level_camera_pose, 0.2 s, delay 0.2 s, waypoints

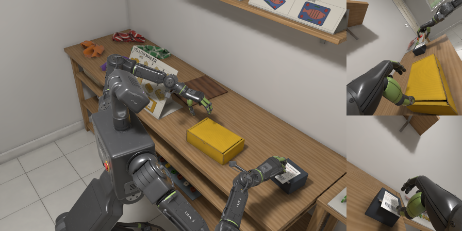R 438 1046 975, 61 71 37, 60 -71 38, 43, tips 15 18 124, 24 76 125, 6 76 125, -10 40 66, -21 39 60. L 139 1021 1345, 38 91 -16, -83 42 37, 75, tips 15 -2 124, 24 -92 125, 7 -91 126, -10 -40 66, -22 -39 60. Base. Camera 2022, 0 61 79, 100 0 0
R609762494561571537560429538043t500500500i500500500m500500500r500500500l500500500 L535755586538591484417542537075t500500500i500500500m500500500r500500500l500500500 B500500500

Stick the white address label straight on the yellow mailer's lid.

R609763494561570537559429538044t500501500i500499500m500499500r500500499l500500499 L535755586538591484417541537074i500499500
